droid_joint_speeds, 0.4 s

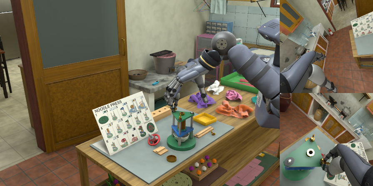R joints 97 51 -111 93 113 -42 -32, 566 -195 226, 0 -1 -100, 47 88 -1, 3, tips 15 34 124, 16 59 125, 6 45 63, -10 43 56, -22 42 51. L joints 9 105 31 95 104 -91 13, 414 475 579, 0 0 -100, -100 0 0, 96, tips 15 12 123, 21 -106 124, 4 -106 125, -13 -107 122, -28 -104 102. Torso joints 783. Base. Camera 317 1412 978, 25 -89 -37, -97 -26 -3

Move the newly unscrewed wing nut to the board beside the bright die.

[-0.31, -0.45, 0.43, -0.91, 0.65, -1.30, -2.08, 1.00, 0.000, 0.000, 0.000, 0.000, 0.000, 0.000, 0.000, 0.000, 0.000, 0.000, 0.000, 0.000, 0.000, 0.000, 0.000, 0.00, 0.00, 0.00, 0.00, 0.00, 0.00, 0.00, 0.00, 0.000, 0.000, 0.000, 0.000, 0.000, 0.000, 0.000, 0.000, 0.000, 0.000, 0.000, 0.000, 0.000, 0.000, 0.000, 0.000, 0.000, 0.000, 0.000]
